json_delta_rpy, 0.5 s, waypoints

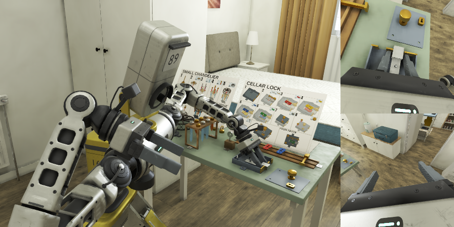R 252 -294 371, 90 13 -42, 24 -95 22, 110. L 419 390 20, 63 -27 -73, -39 -92 0, 36. Base. Camera 409 -784 652, -31 89 -34, 95 33 0

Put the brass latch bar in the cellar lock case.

{"right": {"position": {"x": 0.2, "y": 0.6, "z": 0.3}}, "left": {"position": {"x": 15.5, "y": 7.9, "z": 35.7}, "rotation": {"roll": 0.2, "pitch": 0.4, "yaw": 7.5}, "grip": 0.27}, "base": {"forward": -0.3, "left": 0.1, "turn_left": 0.0}}
